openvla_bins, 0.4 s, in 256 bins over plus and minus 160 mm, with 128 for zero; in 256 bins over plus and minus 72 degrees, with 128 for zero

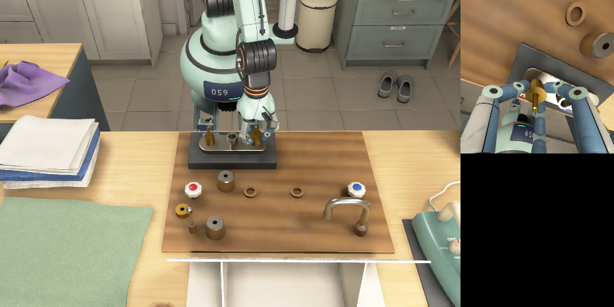R 66 -49 1131, 2 67 74, -99 -7 10, 28, tips 0 -23 146, 16 12 145, -17 17 146. Base. Camera 1738, -3 -68 -73

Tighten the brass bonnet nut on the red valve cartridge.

128 128 128 127 135 135 25 128 128 128 131 125 130 128 128 128 128 128 128
